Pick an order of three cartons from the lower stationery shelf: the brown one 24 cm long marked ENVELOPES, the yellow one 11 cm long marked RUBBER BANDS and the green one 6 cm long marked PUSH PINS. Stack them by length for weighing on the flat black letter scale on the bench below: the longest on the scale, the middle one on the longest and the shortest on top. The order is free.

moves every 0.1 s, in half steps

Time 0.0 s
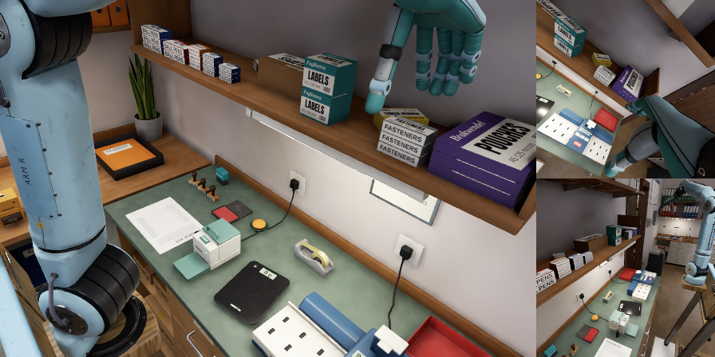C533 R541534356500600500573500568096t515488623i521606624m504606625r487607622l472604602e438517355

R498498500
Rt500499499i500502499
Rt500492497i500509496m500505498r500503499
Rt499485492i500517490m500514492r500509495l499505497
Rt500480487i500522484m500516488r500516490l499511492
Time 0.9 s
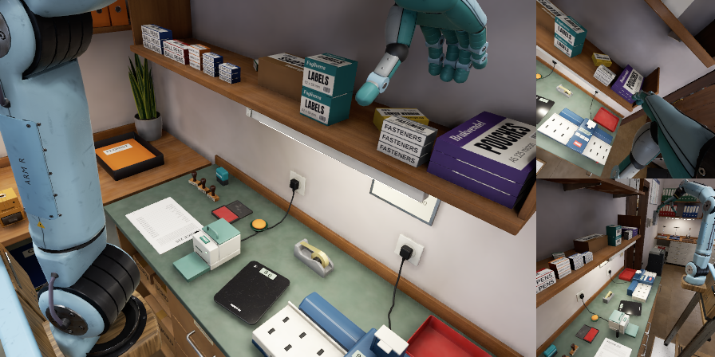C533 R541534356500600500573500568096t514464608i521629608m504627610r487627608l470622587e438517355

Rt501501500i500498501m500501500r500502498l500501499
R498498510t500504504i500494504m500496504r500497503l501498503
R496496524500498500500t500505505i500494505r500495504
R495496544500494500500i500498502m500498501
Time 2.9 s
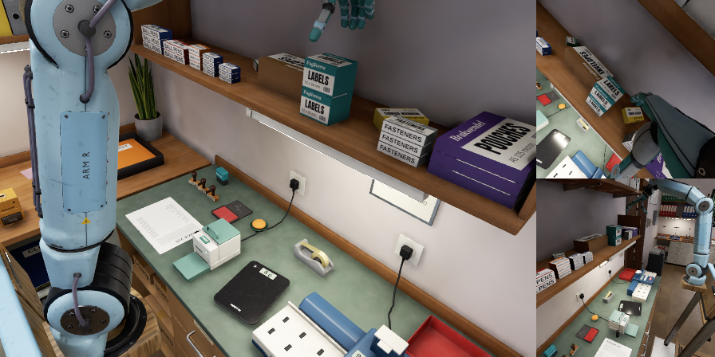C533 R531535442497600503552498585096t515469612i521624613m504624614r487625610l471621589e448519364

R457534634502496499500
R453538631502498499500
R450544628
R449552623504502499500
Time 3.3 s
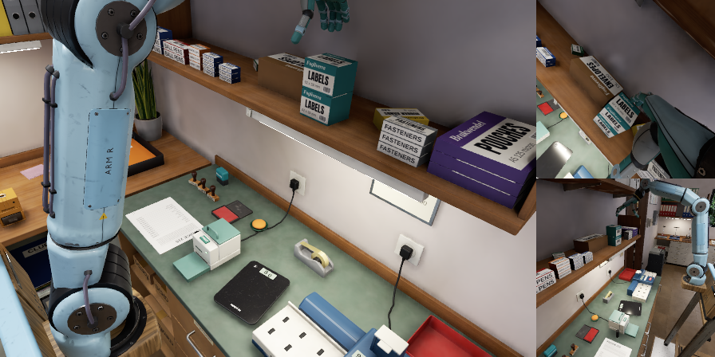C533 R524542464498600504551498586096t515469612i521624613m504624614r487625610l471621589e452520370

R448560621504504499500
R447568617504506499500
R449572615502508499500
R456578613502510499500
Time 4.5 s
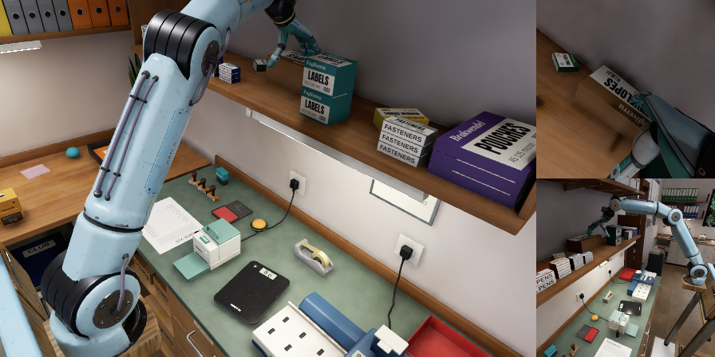C533 R518570521498600505569498572096t515469612i521624613m504624614r487625610l471621589e467538409

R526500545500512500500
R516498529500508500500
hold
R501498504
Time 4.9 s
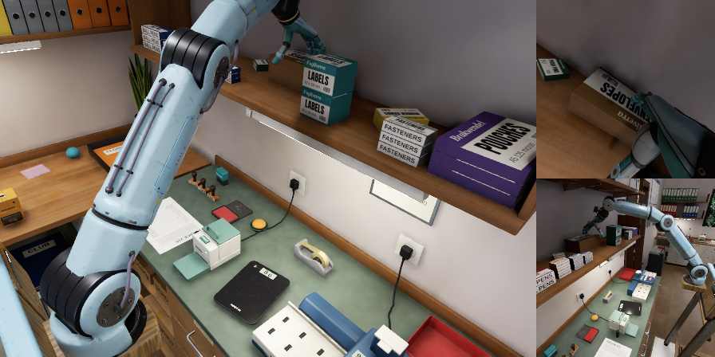C533 R521571528498600505573498568096t515469612i521624613m504624614r487625610l471621589e469546418

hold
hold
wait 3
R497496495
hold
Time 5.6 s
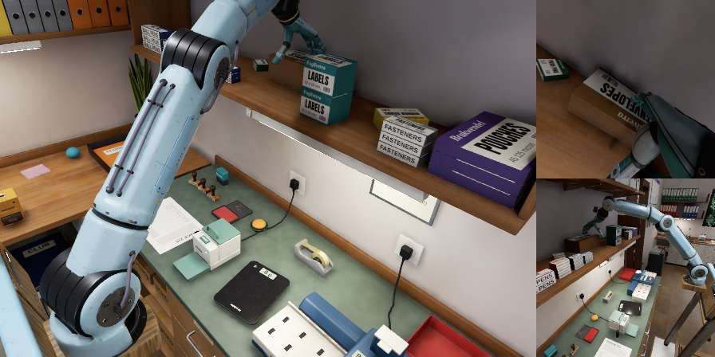C533 R521571528498600505573498568096t515469612i521624613m504624614r487625610l471621589e469546419

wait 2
R499496498
R497494505503500497500
R496490516505500495500
R493488527509500490500
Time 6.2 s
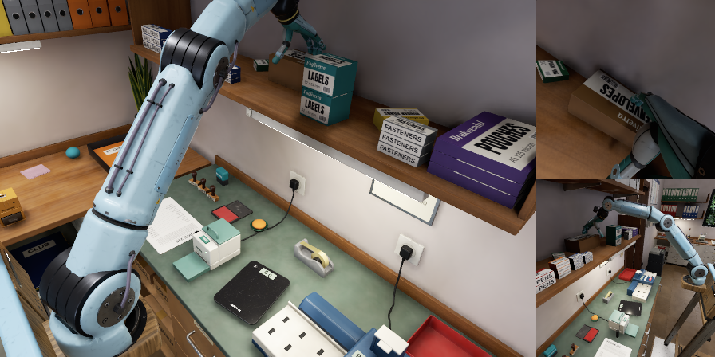C533 R521570528499600506573496568096t515469612i521624613m504624614r487625610l471621589e469546419

R493486535512500486500
R489484543516498483500
R491482545517498482500
R491482543517498482500
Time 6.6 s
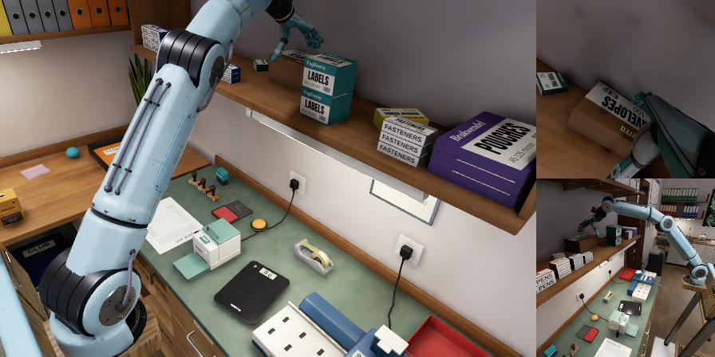C533 R520568536507599514572485568096t515469612i521624613m504624614r487625610l471621589e467546421

R490484539514498483500
R494488532512498486500
R494490525510498492500
hold
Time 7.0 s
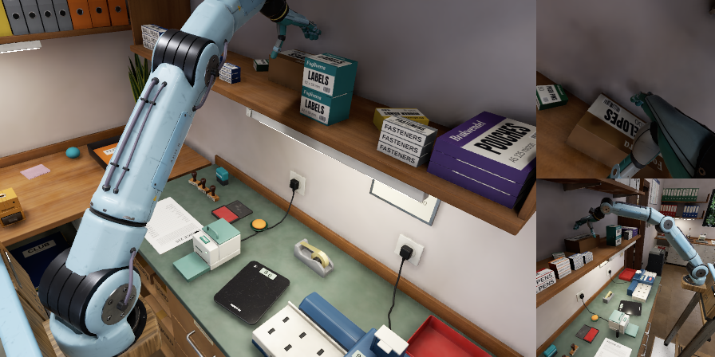C533 R520566542515596521569474567096t515469612i521624613m504624614r487625610l471621589e464547423

hold
R498496500502500499500
hold
hold
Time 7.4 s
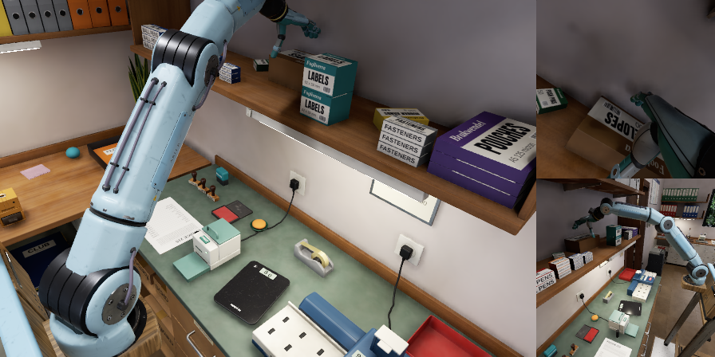C533 R520565543516596523569472567096t515469612i521624613m504624614r487625610l471621589e464547423

R499498498
Ri502495504m500495505r498496505
hold
Ri502495504m500495505
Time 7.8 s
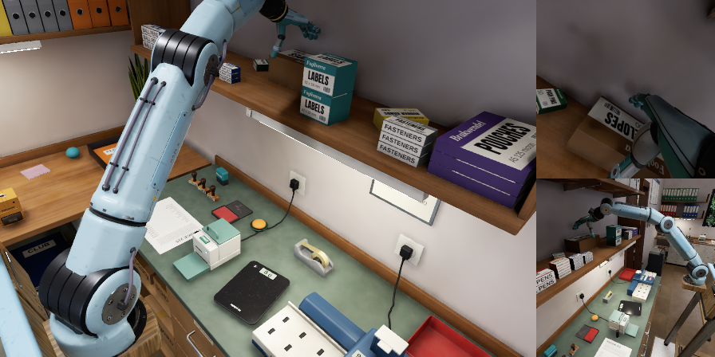C533 R520565543516596523569472567096t515469612i523619616m504620618r486622614l471621589e464547423

Ri501498502m500499503r500501501
Ri500500501m500501502r500503499
Ri500502500m500503501r500504499
Ri500503499m500504500r500504498
Ri500505497m500505499
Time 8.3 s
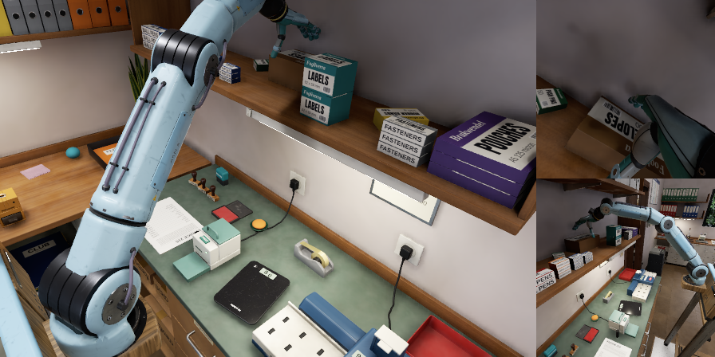C533 R520565543516596523569472567096t515469612i523621617m504624620r485626613l471621589e464547423

Ri500505497m500505499
Rm500505499
Rm500504499
Rm500504499
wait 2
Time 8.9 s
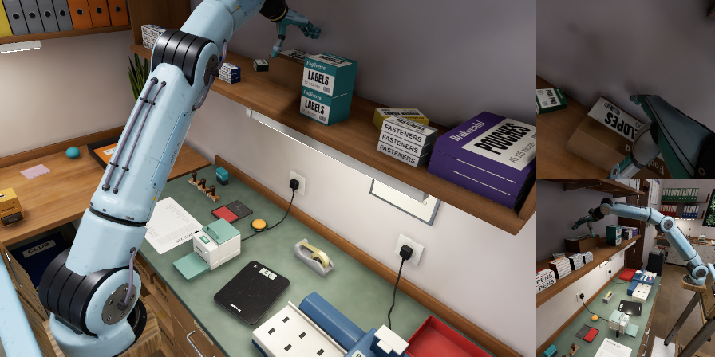C533 R520565543516596523569472567096t515469612i523626614m504632618r486627612l471621589e464547423

R501506496
R504514493500500498500
R509526488501500494500
R510534484502500490500
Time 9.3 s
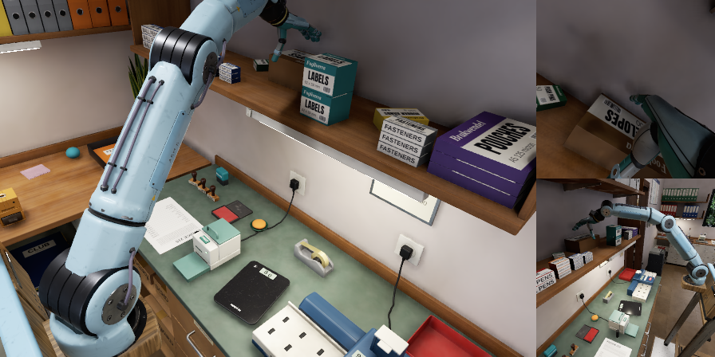C533 R521569542518596524568471567096t515469612i523626614m504632618r486627612l471621589e464546421

R511540482502500490500
R511544482502500490500
R510542486
R507538487503500497500
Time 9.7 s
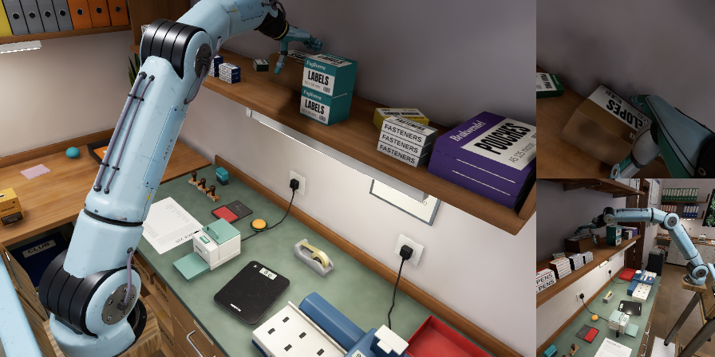C533 R523576540522594525567467566096t515469612i523626614m504632618r486627612l471621589e462542417

R506532491
R504526493500500498500
R501522496
R499516498
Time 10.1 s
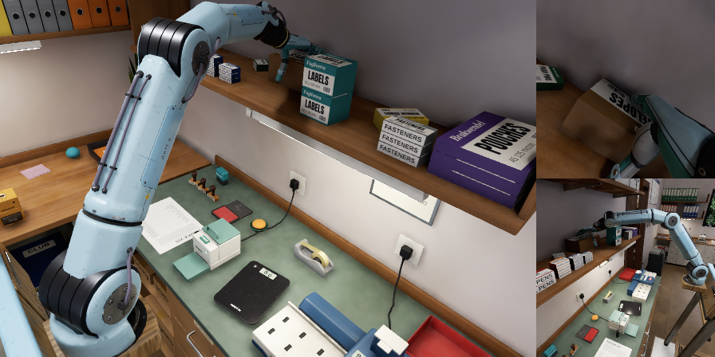C533 R524580539523594526567465566096t515469612i523626614m504633618r486627612l471621589e461541416

R496510493
R493506488m501497502
R488504483i500498501m502494503
R483502475i501497502m502491505
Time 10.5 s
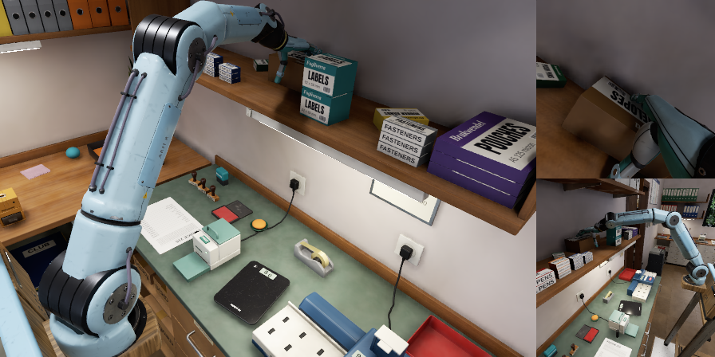C533 R523581538524594526566465566096t515469612i523627613m505635616r486627612l471621589e460539415

R477502468i501495503m501487506
R472502462i501495504m499486507
R471504460i500495504m497486507
R470504462i499495503m496488506
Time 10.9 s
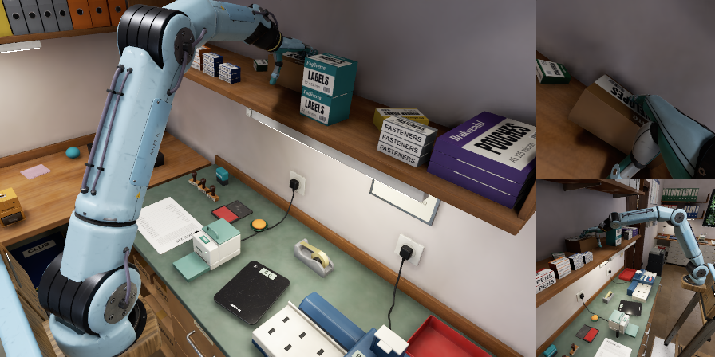C533 R519580532524593526566464566096t515469612i524624615m504631618r486627612l471621589e456535410

R476506465i498497502m496489506
R482506473i497501499m497491505
R488508481i497506496m499493504
Rm501494504
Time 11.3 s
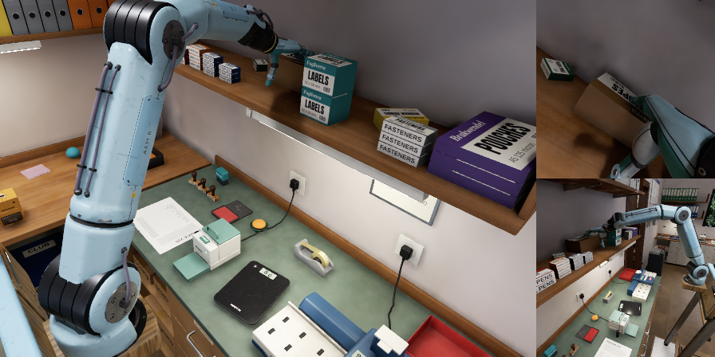C533 R516581528524593526566464566096t515469612i521625614m502632619r486627612l471621589e453532406

Ri500505496m503494503
Ri502502498m504492504
Ri502499500m504492504
Rm503491504
R496498499t500505504i499495502m499484499r502494501l501496504
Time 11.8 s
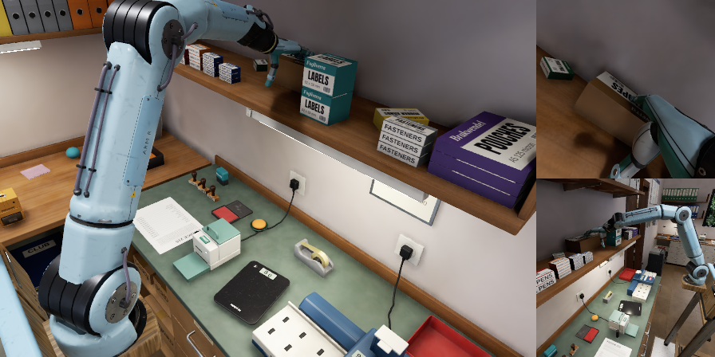C533 R516581528524593526566464566096t515469612i523625614m506633618r486627612l471621589e453532405

R498488501t500501501i498497498m498488496r502499498l500499501
R504478509497500503500t500499500i498500495m498492494r501502496l500501499
R514470520499502506500i499502493m499497493r500502497
R524468537498504508500i500503496m500501498
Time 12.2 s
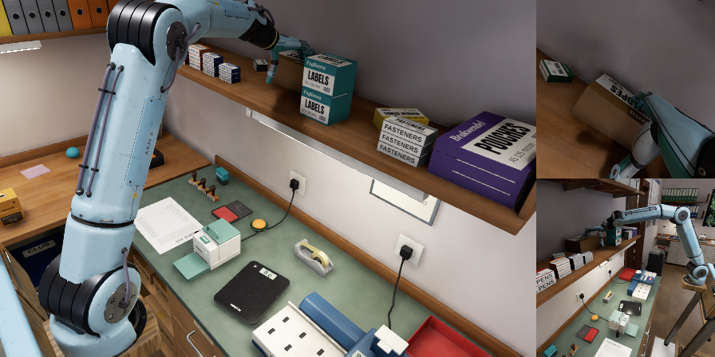C533 R517578529523594525567466566096t515470613i521623611m504621612r487627609l471620589e455533407

R533476551500506510500i500501500m500503501
R535486560499506512500i500500502
R535494558500506510500
R531502551500506508500
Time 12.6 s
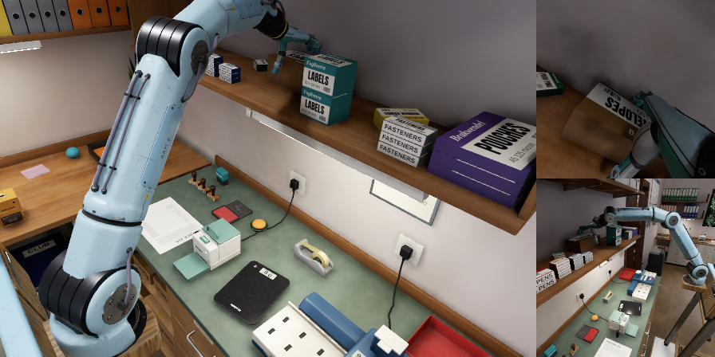C533 R522575539518596524571471564096t515469612i520624611m504624613r487625610l471621589e462542417

R524512543
R519518531
R512522519
R506522510
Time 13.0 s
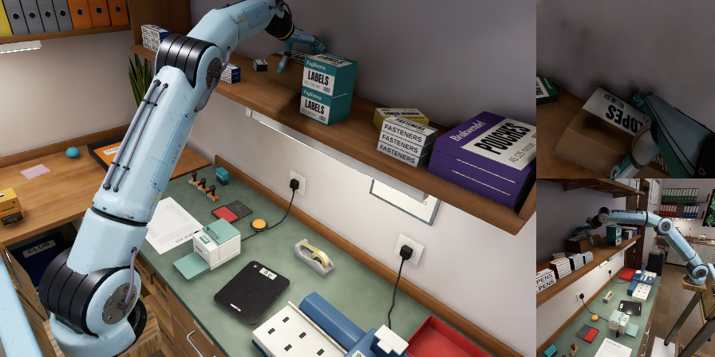C533 R526578545516596523573473563096t515469612i520624612m504624613r487625610l471621589e465549425

R501520502
R499516498
R494510490t499500500
R488506483i501499501m500499501
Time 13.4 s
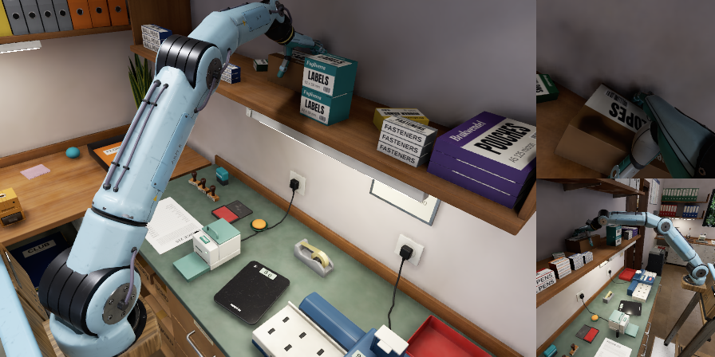C533 R526581545516596524573472563096t515469612i521625611m504626612r487626609l471621589e465549425

R481504475r501498501e493472471
R476502465t499501499m500497502
R471502460i500497502r500496502
R469500457i500496502m500496502
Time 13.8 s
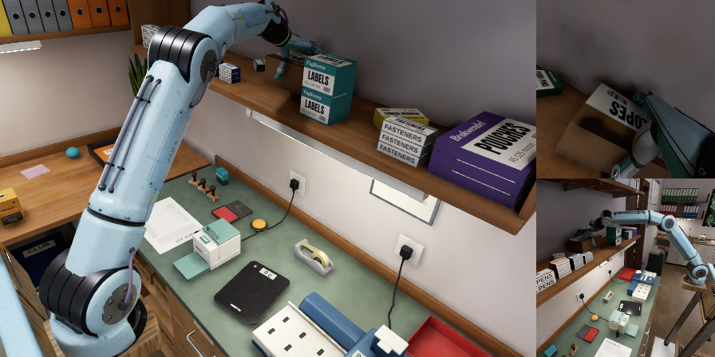C533 R523581541517596524573472563096t514469611i522626611m504627612r488627608l471621589e463544419

R472502462t501500500r500497501l500499501
R478502472t501504503i499496502r500498501l501496504
Rt501507505i499495503l501496504
Rt500509505i499494503m499496501
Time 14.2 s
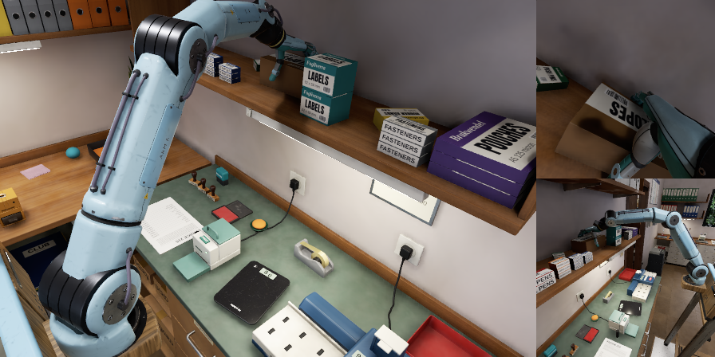C533 R520581537517596524573472563096t515470612i521626611m504627613r488628608l472618592e460539415

Rt500506503m499495501
Rt500503502r500497502l500499501
Rm500495502
R499500496i500494504r500497502
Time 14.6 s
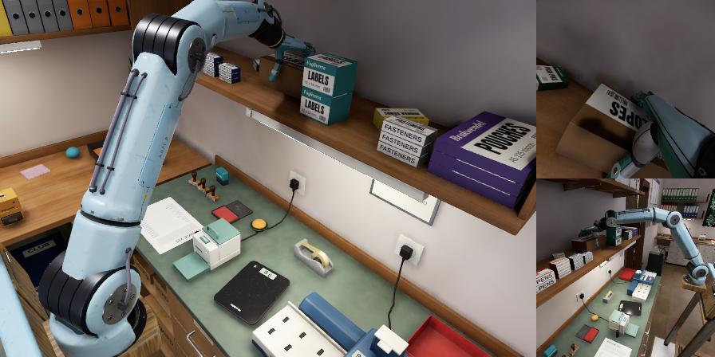C533 R519581536517596524573472563096t515472613i521625611m504626612r488627608l472616593e460539414

R503496497497498503500t499503501
R507492496496498509500
R513488497492496515500t498501500i501497501m500498500
R517484496491496518500i500498501m500499500
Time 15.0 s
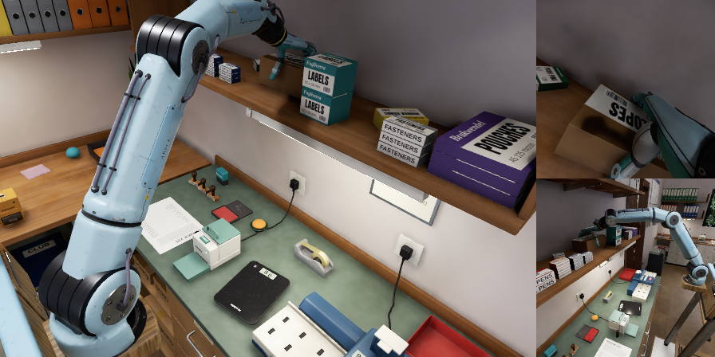C533 R520580536513597522573475564096t515470612i521624612m504625613r488626609l472616593e462540415

R520482493490494522500t498501501
R521482489490492524500t501503502i499498501
R522484487490492522500
R519488488493494521500t502498499i500502499l499505495
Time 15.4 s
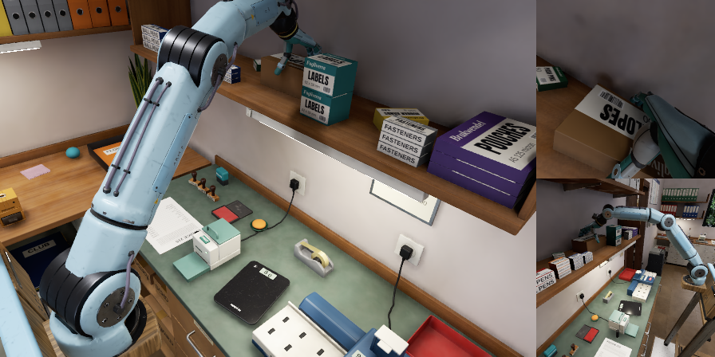C533 R523578535500599517573488567096t514472613i521621613m504624613r488624610l472616593e470545417

R515492487494496515500
R511494488495496511500t501496498
R507496489496498507500t500499499
hold
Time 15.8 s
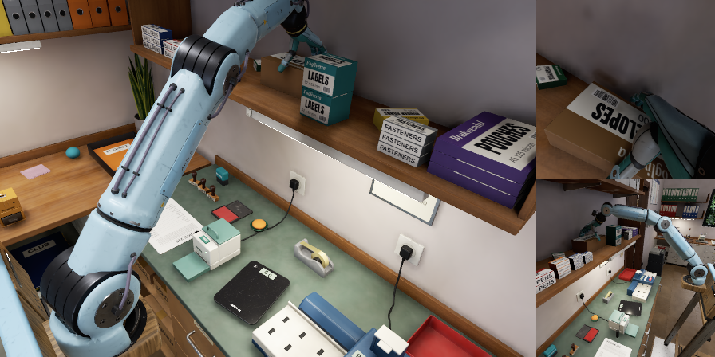C533 R525577533492599514572496569096t516469612i521624612m504624613r488624610l471621589e474549419

hold
R499498498
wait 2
Rt500502502i500496503m500498503r500497503l501497503
Rt500504503i500495504m500496504r500495504l501496504
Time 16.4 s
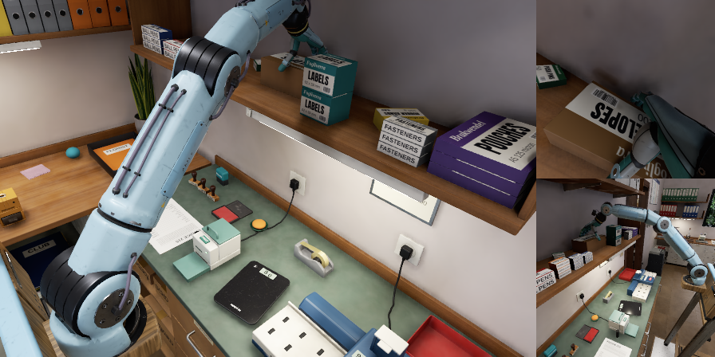C533 R526577533492599513572497569096t515470612i521623613m504624614r488624610l471620589e474549419

Ri500495504r500495504l501496504
Rt500503502i500495504m500495504r500494504l500496504
Ri500494504m500495504r500495504l500496504
Rt500502501i500498501m500495503r500495503l500495504
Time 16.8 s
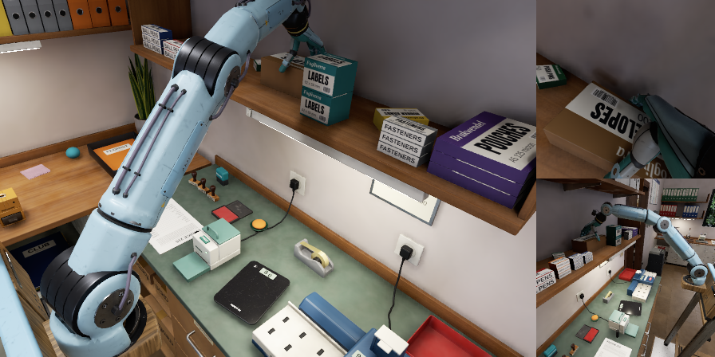C533 R526577533492599513572497569096t515474615i521618617m504618619r488617616l472615595e474549419

Rt500503502i500499500m500494504r500494503l500495504
Rt500504502m500494503r500496502l500495503
Rt500504502m500494503r500499500l500495503
Rt500505503m500500499l500495504
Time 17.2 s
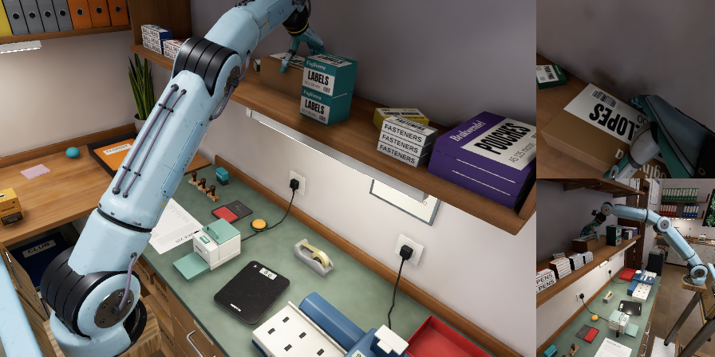C533 R526577533492599513572497569096t515478617i521617617m504612622r488613618l472609599e474549419

Rt500504501i500497501m500498500r500499500l500498502
Rt500509503i500495502m500497500r499500500l500499501
Rt500506502i500497502m500497501l500498501
Rt499505502i500497501m500496501l500497502
Rt499505502i500497501
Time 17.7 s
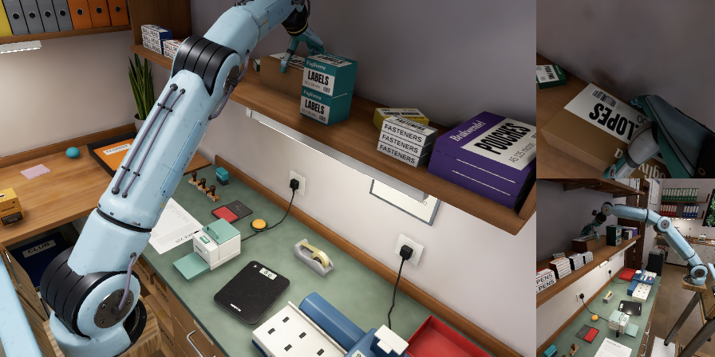C533 R525577533492599514572496569096t516481619i521614619m504612622r487613618l472609599e474549419

Rt499507502m500495501l500499501
Rt498508503i500497502l500496502
Rt498508503i500496502m500494502
R499498498t498509503i500495502r501499500
R499494498t498511503l500498501
R497486497t498513504i500495502m500494501
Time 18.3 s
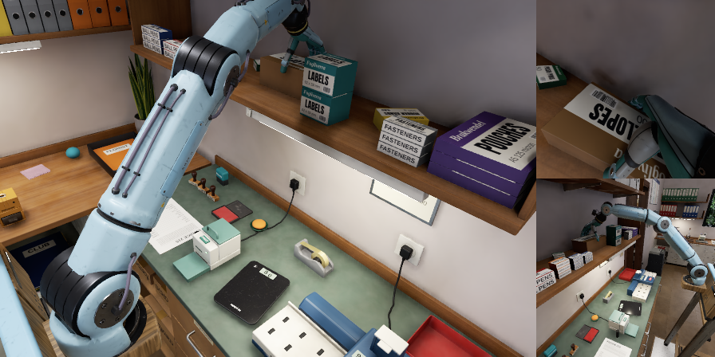C533 R525576533492599513572496569096t516481619i521613619m504612623r488613618l472607600e474549419

R492476498
R486470497t499513503i500493502m500492501
R483466496
R483470494t500517504i500489504m500489502r500498501
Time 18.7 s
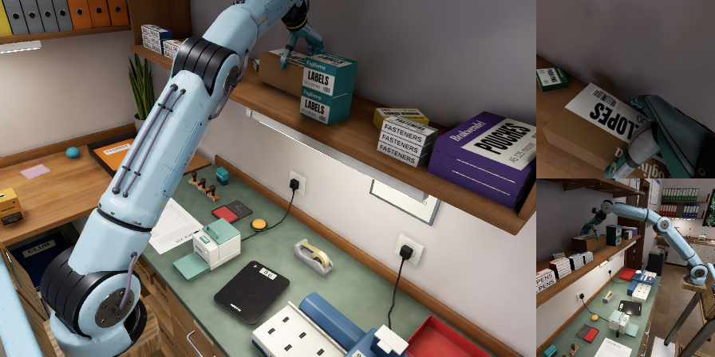C533 R524573533492599513572497569096t515484620i521613619m504612623r488613617l472606600e473549420

Rt499517504i500488505m500488503
hold
Rt499520504i500488504m501488502r500497501
hold
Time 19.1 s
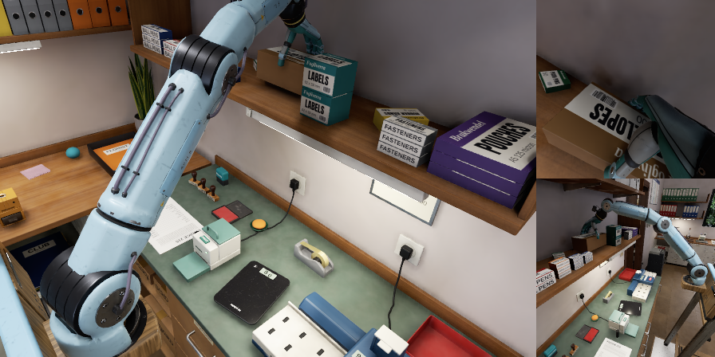C533 R523571532491599513572497569096t515484620i521613620m504611624r488612618l472606600e473549420

hold
R490492491
R480488483
R464482471
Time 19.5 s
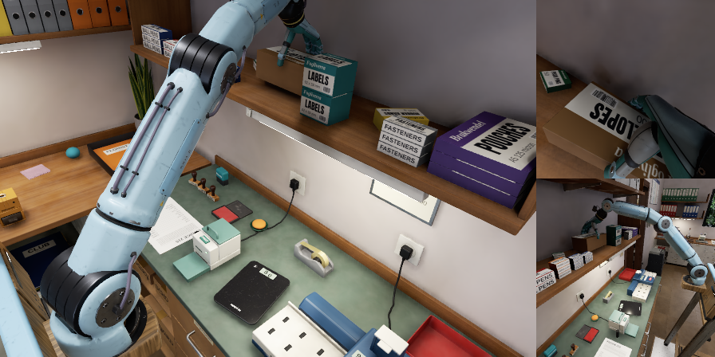C533 R522571532491599513572497569096t515484620i521613620m504612623r488612618l472606601e472547419

R452480461
R438478450
R426474441i500487505r500496502
R412470429499500498500
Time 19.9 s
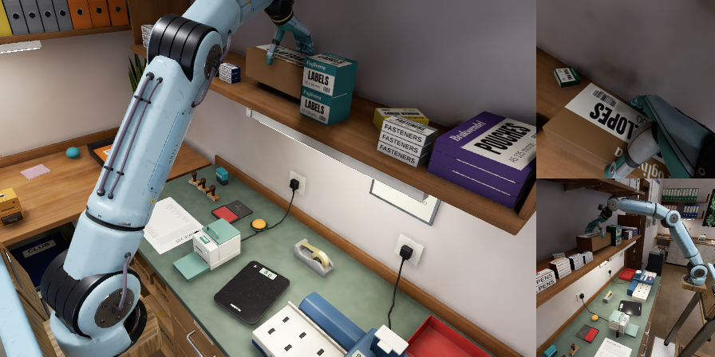C533 R513568525492599514572497569096t515484620i521613620m504612623r488612618l472606601e466537408

R402470420
R396474411r500495502
R396478404
R397484399
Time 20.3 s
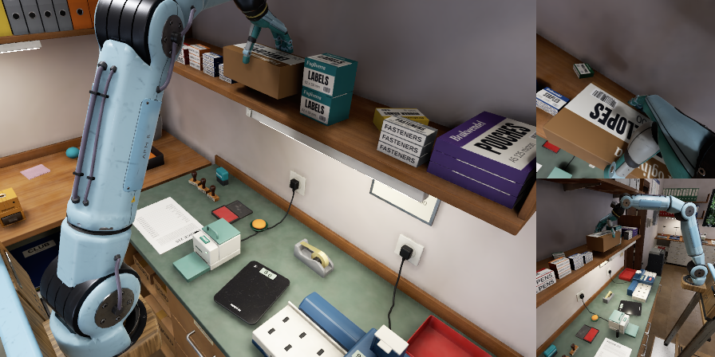C533 R497565511493599513572496569096t516484620i521613620m504611623r488612619l472606601e453526392

R400492395498498500500
R407506391t498519504i500487504m500488502r500494502
R416520389
R433542389498498500500
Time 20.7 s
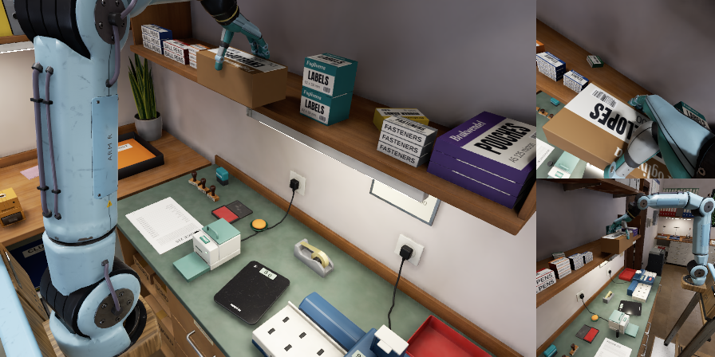C533 R481566493493599513572496570096t515484620i521613620m504611624r488612619l472606601e440519373

R449562391
R475584399498496500500
R497600411
R518612426500496500500
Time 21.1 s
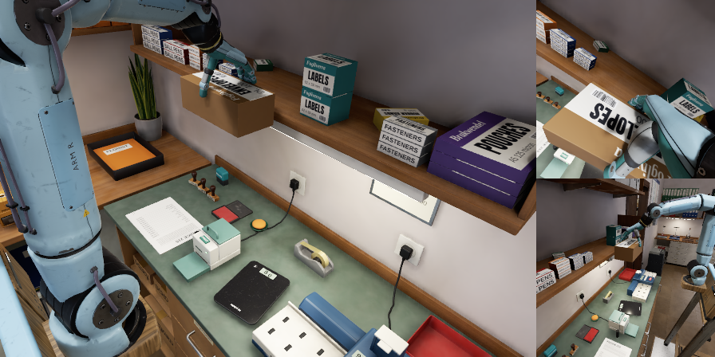C533 R475579476493599512570496571096t515484620i521613620m504611624r488612619l472606601e429517359

R529620439
R539622450500496500500
R543624459
R547626466498496500500
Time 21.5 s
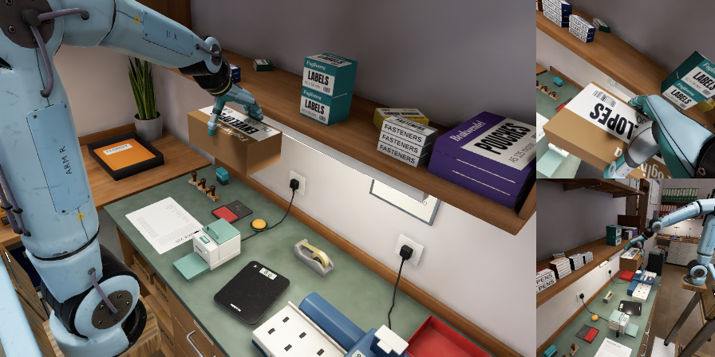C533 R481600467492599512569496573096t515484620i521613620m504611624r488612619l472606601e429517358

R546626470
R544628472500496500500
R539630475500496500500
R535632476500496500500t497518504r500494502
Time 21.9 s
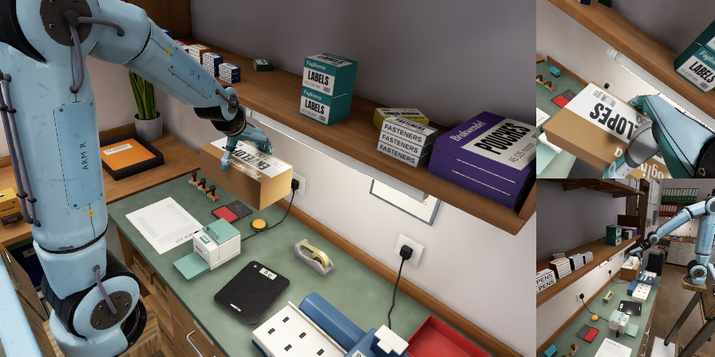C533 R489622463492599512567497574096t515484620i521613620m504611624r488612619l472606601e438518366

R530632479500494500500
R524634479500494500500
R519634480500494500500
R513636481500494500500e578542602
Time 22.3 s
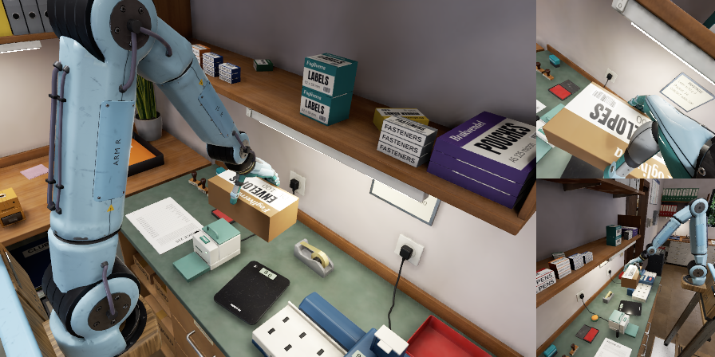C533 R493645460491599512564497576096t515483620i521613620m504611624r487611619l472606601e451522380

R509636482500494498500e579552608
R502638482500494500500e582564611
R500636484500494500500
R495636486500492500500
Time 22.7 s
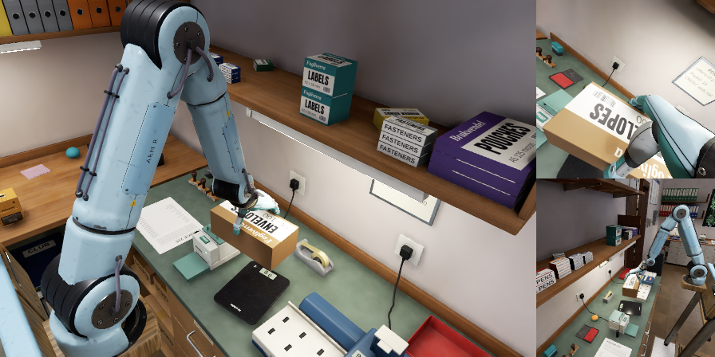C533 R495669457491599511562497579096t515483620i521612620m504611624r487611619l472606601e465531398

R493636488500492500500
R490632489500492500500
R488622489500494500500
R490608491500494498500
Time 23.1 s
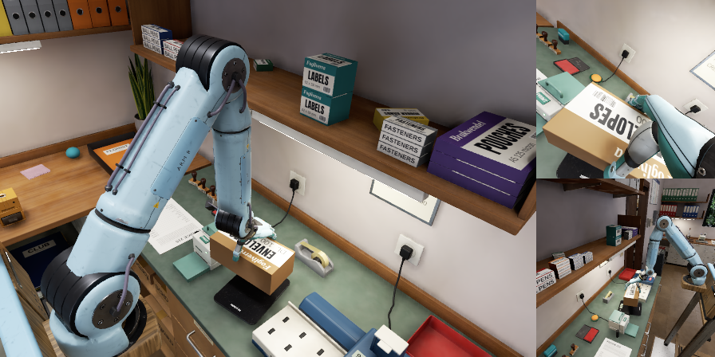C533 R494692455490599511558497582096t515483620i521612620m504611624r487611619l472606601e479548415

R490596491500494498500
R491580494
R493566496500498500500
R495550497
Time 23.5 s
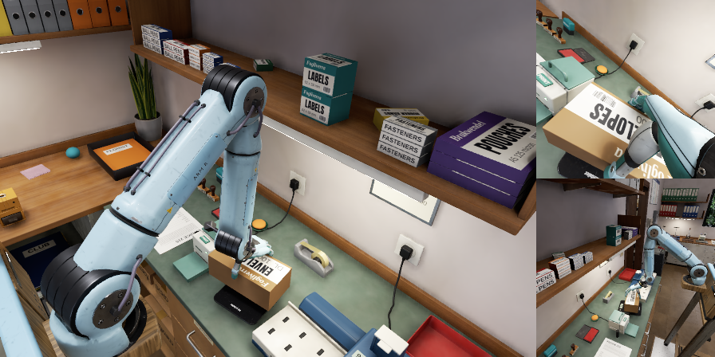C533 R492707454490599511556496583096t515483620i521612620m504611624r487611619l472606601e486563425

R497536497
R499520498
Rt497518503m501489501r500493502
hold
